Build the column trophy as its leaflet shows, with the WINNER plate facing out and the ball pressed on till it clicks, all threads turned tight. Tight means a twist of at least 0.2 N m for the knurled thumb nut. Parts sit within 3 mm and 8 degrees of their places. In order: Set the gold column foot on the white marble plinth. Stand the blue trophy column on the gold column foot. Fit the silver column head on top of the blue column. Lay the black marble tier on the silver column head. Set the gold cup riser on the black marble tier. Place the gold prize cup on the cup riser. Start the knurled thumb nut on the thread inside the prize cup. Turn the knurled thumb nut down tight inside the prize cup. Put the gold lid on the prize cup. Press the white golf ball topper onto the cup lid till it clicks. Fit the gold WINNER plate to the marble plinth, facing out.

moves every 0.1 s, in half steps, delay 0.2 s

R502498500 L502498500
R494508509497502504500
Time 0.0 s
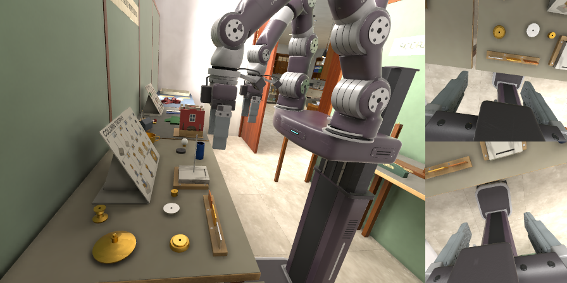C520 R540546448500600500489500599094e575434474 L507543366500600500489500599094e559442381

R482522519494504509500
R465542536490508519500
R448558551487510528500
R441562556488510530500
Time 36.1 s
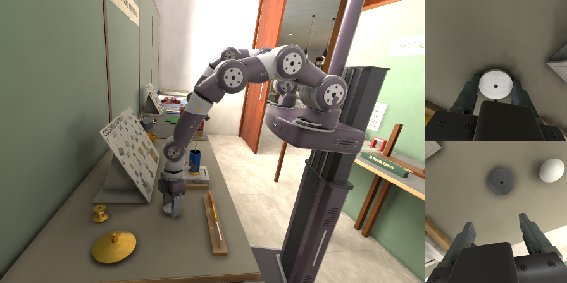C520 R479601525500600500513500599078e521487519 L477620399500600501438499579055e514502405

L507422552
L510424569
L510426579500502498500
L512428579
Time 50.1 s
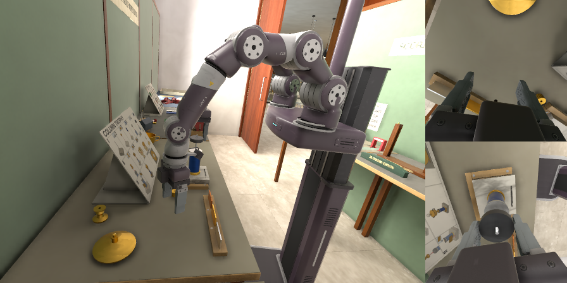C520 R491580458501600500598499522057e533472480 L481601380501600500441500581076e520488393

R502522500
R500516500
R500508500
hold
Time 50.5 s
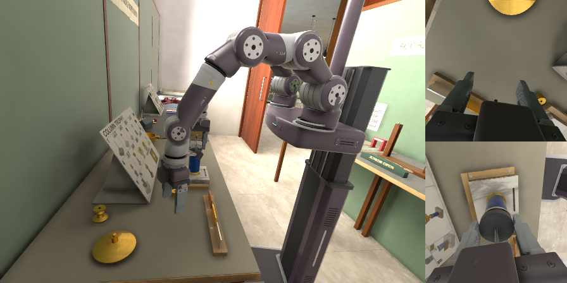C520 R492588458500600500598500522057e531477479 L481601380501600500441500581076e520488393

hold
hold
R502500500500500500521
hold
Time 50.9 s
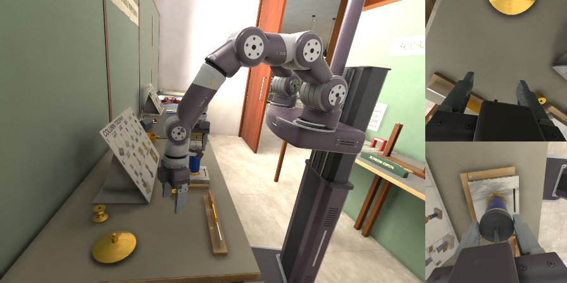C520 R491588458500600500598500522062e531477479 L481601380501600500441500581076e520488393

R502500502
hold
hold
R504498503
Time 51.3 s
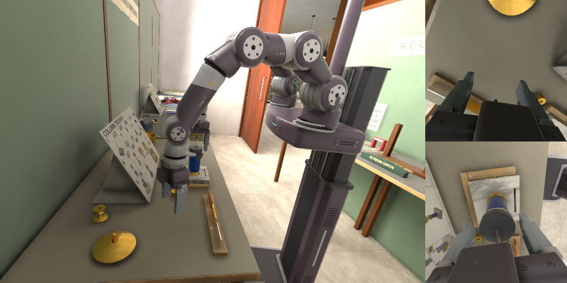C520 R491589457501600500598499522078e531477479 L481601380501600500441500581076e520488393

hold
hold
R502478502
R503458505
R502452511500498502500
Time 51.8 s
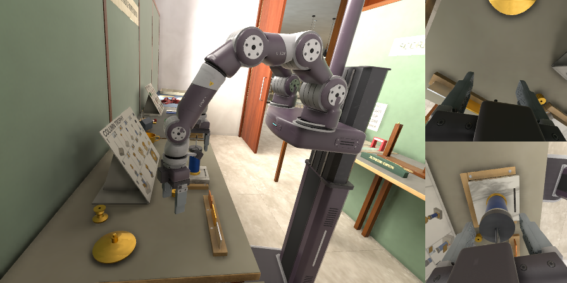C520 R491588458501600500598499522078e531476479 L481601380501600500441500581076e520488393

R500458520500494500500
R494472542500488500500
R490486565500482500500
R487494589500476500500
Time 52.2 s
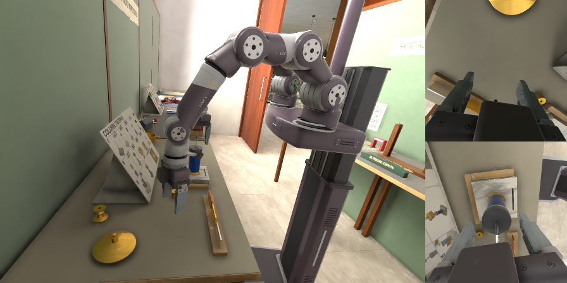C520 R491579462500600500596500526078e534470483 L481601380501600500441500581076e520488393

R485494605500472500500
R483494613502470500500
R483494613502468500500
R483494611502468500500
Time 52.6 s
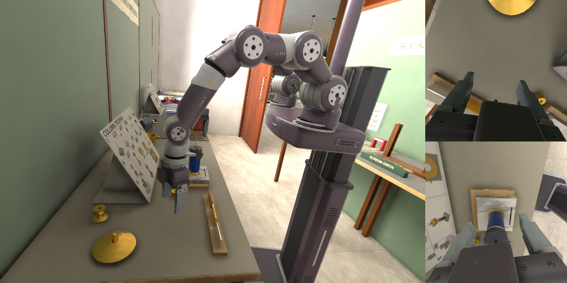C520 R487578479500600499591501542078e532467494 L481601380501600500441500581076e520488393

R481494612502470500500
R481496612502470500500
R483496611502470500500
R485496601502472500500
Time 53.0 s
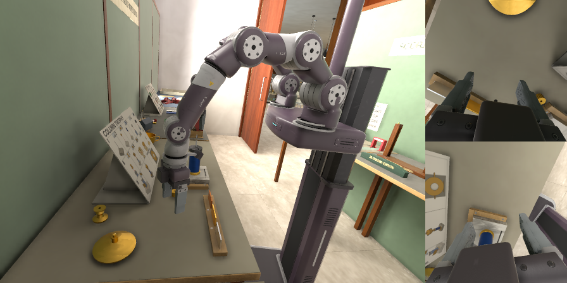C520 R483577504500600499578501563078e530467507 L481601380501600500441500581076e520488393

R486496587502476500500
R490496563502482500500
R494496542502488500500
R498496520502494500500
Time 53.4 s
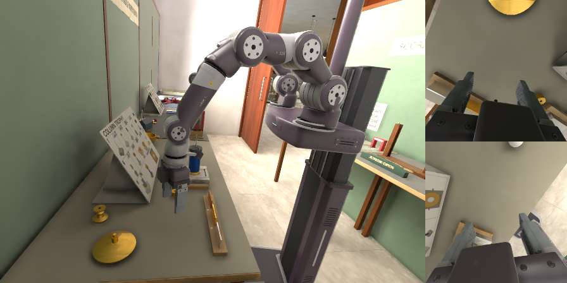C520 R480577522500600499565501576078e529469517 L481601380501600500441500581076e520488393

hold
hold
hold
hold
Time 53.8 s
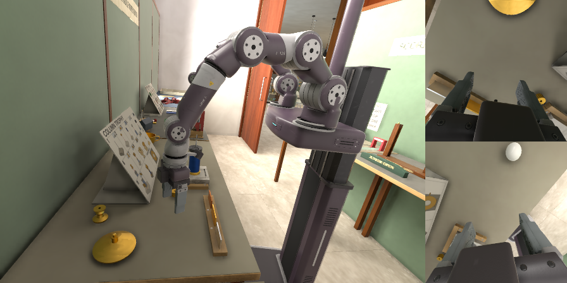C520 R479576525500600500563500577078e529469518 L481601380501600500441500581076e520488393

B501500500
B507501500
B518503500
B531506501
